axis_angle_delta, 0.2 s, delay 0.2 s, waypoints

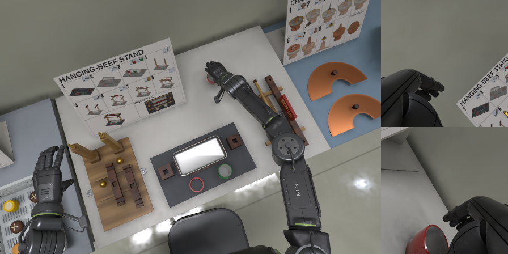R 777 -182 49, 30 -10 -95, 88 41 23, 74, tips 13 -4 105, 17 83 106, 3 83 105, -10 84 102, -23 83 89. L 470 341 369, 60 -6 -80, -80 7 -60, 81, tips 13 10 103, 18 -89 104, 3 -89 105, -11 -90 102, -24 -88 86. Base. Camera 295 45 1047, 27 -7 -96, -25 -97 0

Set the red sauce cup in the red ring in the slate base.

right position: 0.3 -0.1 -1.6; rotation: 0.81 -0.24 0.53 0.6; gripper: 7.4; index: 0.0 0.2 -0.1; middle: 0.1 0.0 0.0; ring: 0.0 0.0 0.0; little: 0.0 0.0 0.0
left position: -0.1 0.0 0.0; rotation: -0.82 0.54 -0.20 0.3
base: 0.0 0.0 0.0
